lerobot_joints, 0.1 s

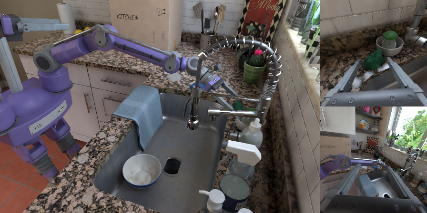R joints 25 -29 87 84 83 83, 349 -84 568, 52 84 -15, 85 -52 6, 80. L joints 9 63 101 50 34 123, 880 221 227, 84 -29 -45, -33 -95 1, 80. Torso joints 315. Camera 844 -571 722, -29 77 -57, 93 36 0
{"right_j1.pos": 25.1, "right_j2.pos": -28.5, "right_j3.pos": 86.6, "right_j4.pos": 84.2, "right_j5.pos": 82.8, "right_j6.pos": 82.6, "right_grip.pos": 100, "left_j1.pos": 9.2, "left_j2.pos": 62.7, "left_j3.pos": 101.0, "left_j4.pos": 49.8, "left_j5.pos": 34.3, "left_j6.pos": 123.3, "left_grip.pos": 100, "t1.pos": 314.6}

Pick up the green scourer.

{"right_j1.pos": 25.1, "right_j2.pos": -28.5, "right_j3.pos": 86.6, "right_j4.pos": 84.2, "right_j5.pos": 82.9, "right_j6.pos": 82.6, "right_grip.pos": 100, "left_j1.pos": 8.6, "left_j2.pos": 66.9, "left_j3.pos": 98.1, "left_j4.pos": 49.3, "left_j5.pos": 33.8, "left_j6.pos": 123.9, "left_grip.pos": 90, "t1.pos": 314.6}
